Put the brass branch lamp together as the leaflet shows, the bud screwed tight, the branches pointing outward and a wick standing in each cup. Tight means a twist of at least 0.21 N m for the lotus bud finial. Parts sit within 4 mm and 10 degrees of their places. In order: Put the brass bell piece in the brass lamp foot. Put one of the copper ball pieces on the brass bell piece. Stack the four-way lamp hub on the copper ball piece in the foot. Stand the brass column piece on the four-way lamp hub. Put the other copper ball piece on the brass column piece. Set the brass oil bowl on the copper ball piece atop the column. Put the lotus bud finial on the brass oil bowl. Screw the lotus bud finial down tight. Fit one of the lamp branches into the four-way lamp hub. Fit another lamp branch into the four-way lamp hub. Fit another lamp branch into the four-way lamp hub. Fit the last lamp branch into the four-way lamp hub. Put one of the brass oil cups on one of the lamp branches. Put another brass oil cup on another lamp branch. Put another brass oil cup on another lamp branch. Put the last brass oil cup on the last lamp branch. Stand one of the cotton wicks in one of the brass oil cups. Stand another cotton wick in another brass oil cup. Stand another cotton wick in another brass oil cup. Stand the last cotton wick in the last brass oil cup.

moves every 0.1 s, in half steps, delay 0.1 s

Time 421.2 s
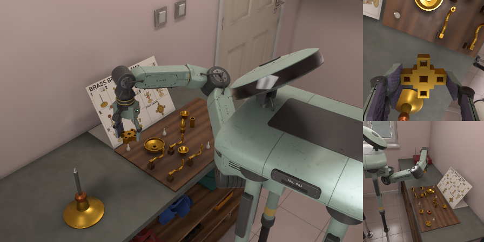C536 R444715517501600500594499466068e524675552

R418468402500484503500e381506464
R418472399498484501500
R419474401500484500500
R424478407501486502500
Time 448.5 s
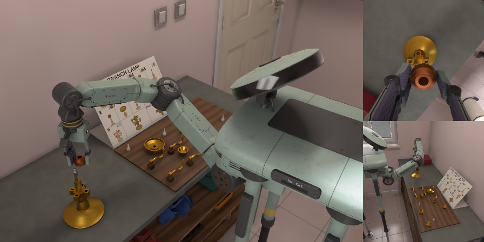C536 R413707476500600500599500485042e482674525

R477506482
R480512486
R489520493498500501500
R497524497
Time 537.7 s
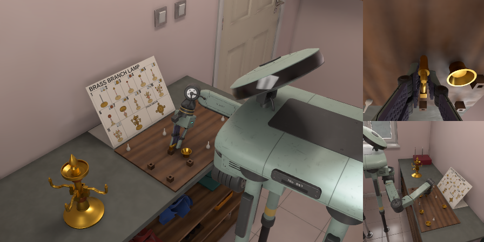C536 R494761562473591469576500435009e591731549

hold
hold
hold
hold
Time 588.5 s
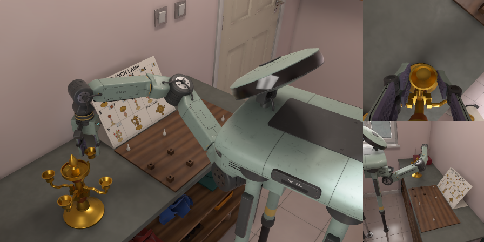C536 R415719502500600500599500486043e495678540

hold
R497500497499500498500
R495502494497500500500
R494502492496500501500
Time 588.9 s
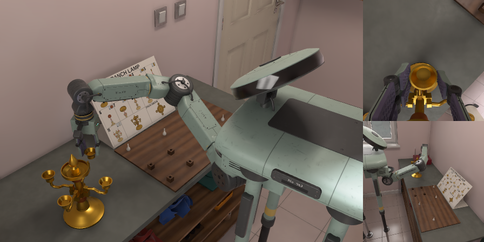C536 R414720501500600499599500486043e494679540

R492502494496500501500
R491502492494500500500
R492504491494500500500
R494504492496500501500
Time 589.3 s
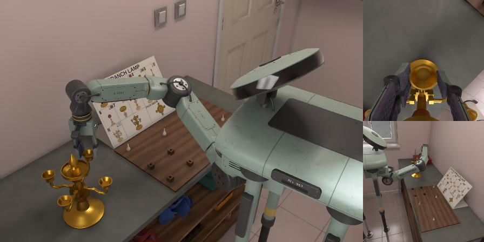C536 R413720499500600495599499486043e492680540

R495504494
R497508497498500501500
R499512498
R499510498
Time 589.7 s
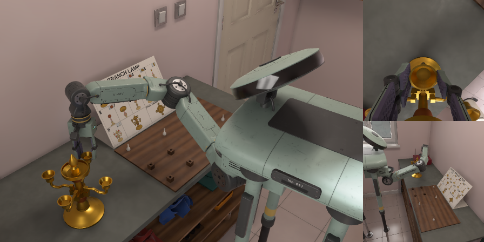C536 R412722499499600494599500486043e492681540

R499510498
R500510497
R502510499
hold
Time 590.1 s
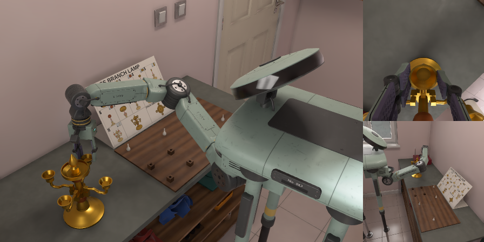C536 R412724498499600494599500486043e492682541

hold
R499502498
hold
R499502498500500500517
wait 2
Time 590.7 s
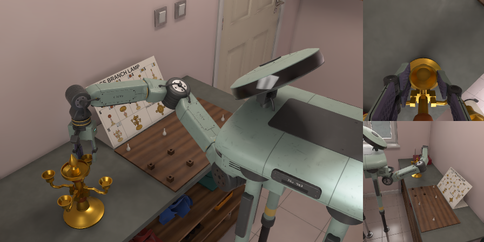C536 R412725498499600494599500486048e492682540

hold
hold
hold
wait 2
R501486502
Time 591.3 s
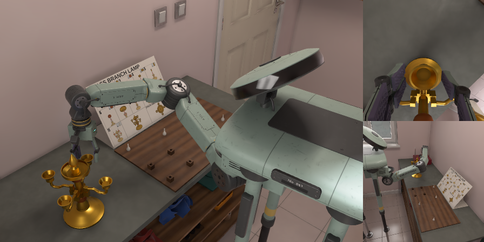C536 R412725498499600494599500486060e492682541

R505470503
R521464516
R540468535500500500462
R563474557
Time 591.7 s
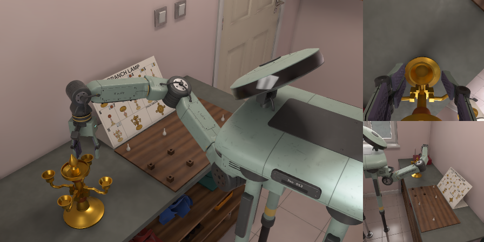C536 R415719501499600494599500486060e497679542

R583480571
R595488582502500499500
R599494584502498499500
R601502585502498499500
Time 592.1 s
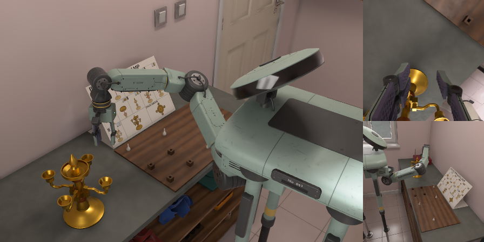C536 R433715517498600495599501486036e518680552

R599508584
R598512582
R601516585e609524515
R601520585503500497500e607524506
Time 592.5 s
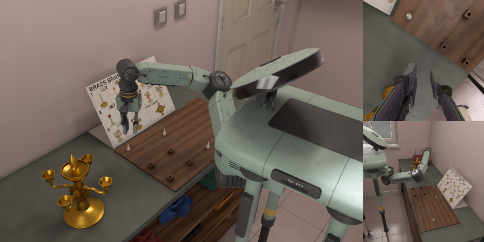C536 R454717535498600495599501487022e542685558

R597524581e609506492
R596528583e608506485
R595526582502498499500e595514483
R598530582e595506473
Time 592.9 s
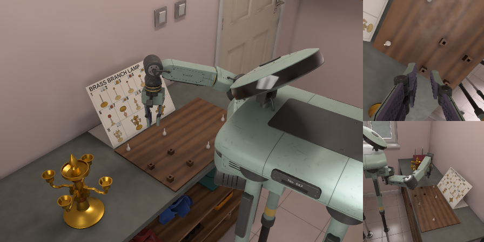C536 R475722553499600496599501487022e565689556

R597528581e585506470
R598528582502500499500e578508468
R594528580e570500465
R595528582503500497500e561506467
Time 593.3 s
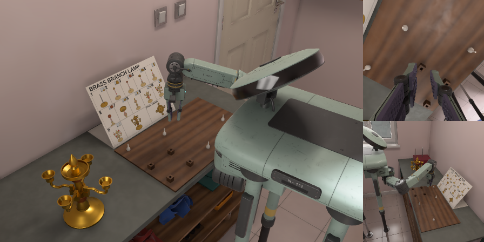C536 R496728571499600497599501488022e583690549

R598528582e552520475
R598528582502498499500e547528478
R595528582e539502472
R595528582503500500500e531494474
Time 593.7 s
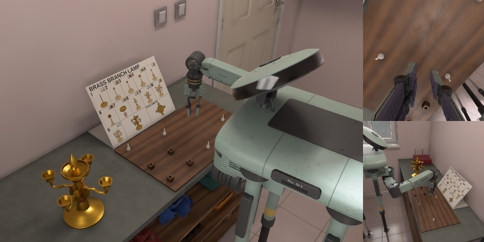C536 R517734589499600497599501489022e593693544

R596528583504500499500
R595532582
R593536579
R583540571
